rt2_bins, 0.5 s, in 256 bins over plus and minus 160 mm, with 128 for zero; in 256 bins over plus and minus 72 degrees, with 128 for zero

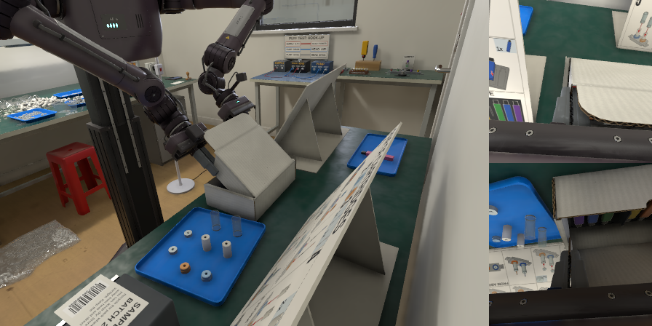R 503 -61 911, 75 7 -65, -8 100 2, 2. L 482 146 932, 75 7 -66, 11 -99 1, 2. Base. Camera 954 -471 1232, -58 67 -46, 78 63 -6

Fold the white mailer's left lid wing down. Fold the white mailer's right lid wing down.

0 128 127 129 128 128 129 199 128 128 129 128 128 128 255 128 128 128
